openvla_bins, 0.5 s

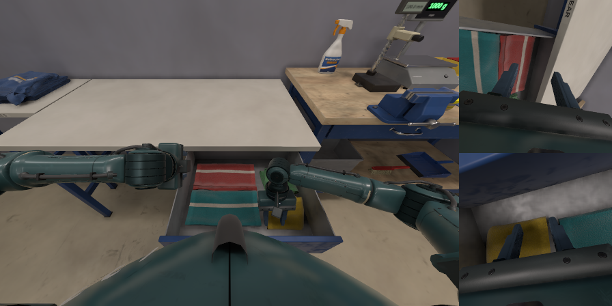R 155 236 531, 7 89 45, -100 5 6, 45. L -146 37 480, 1 5 100, 1 -100 5, 57. Base. Head 0 46. Camera 1258, 0 -70 -72

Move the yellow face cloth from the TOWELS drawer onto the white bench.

128 134 134 128 128 128 103 128 128 128 128 128 128 131 128 128 128 128 128
